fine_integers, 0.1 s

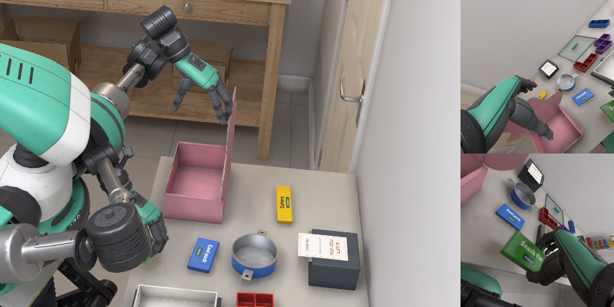R 252 79 976, -1 -19 -98, 100 0 -1, 53, tips 15 12 124, 21 80 126, 4 80 125, -13 79 121, -28 76 109. L 306 282 1219, 0 0 -100, -100 0 0, 96, tips 15 12 123, 21 -106 124, 4 -106 125, -13 -107 122, -28 -104 102. Base. Camera 730 -943 2095, -22 77 -61, 95 31 6
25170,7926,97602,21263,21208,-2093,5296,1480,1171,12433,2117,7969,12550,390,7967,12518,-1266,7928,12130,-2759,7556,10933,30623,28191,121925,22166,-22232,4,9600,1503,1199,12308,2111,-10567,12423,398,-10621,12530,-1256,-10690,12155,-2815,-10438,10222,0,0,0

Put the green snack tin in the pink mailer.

25168,7914,97618,21267,21209,-2088,3853,1454,3067,12154,2103,6944,12447,402,7358,12413,-1255,7677,12097,-2752,7542,10932,30629,28181,121938,22163,-22238,13,9600,1502,1199,12308,2111,-10566,12424,398,-10620,12530,-1256,-10691,12154,-2815,-10437,10222,-298,193,127
